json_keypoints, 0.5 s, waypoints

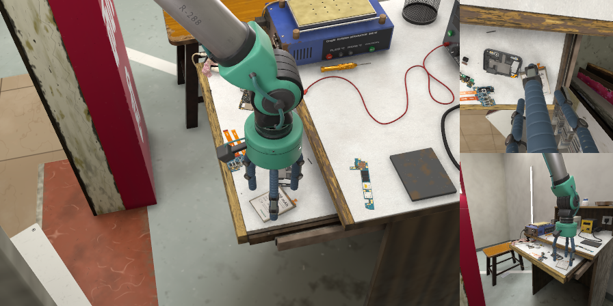R 410 623 35, 0 0 -100, 94 33 0, 80. Camera 883 212 904, -54 36 -76, 62 79 -6
{"arm": {"points": [410.2, 623.4, 154.7, 362.8, 606.5, 34.9, 456.8, 639.9, 34.5]}}

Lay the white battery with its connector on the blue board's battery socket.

{"arm": {"points": [410.2, 623.4, 134.7, 362.9, 606.1, 14.9, 456.6, 640.3, 14.5]}}
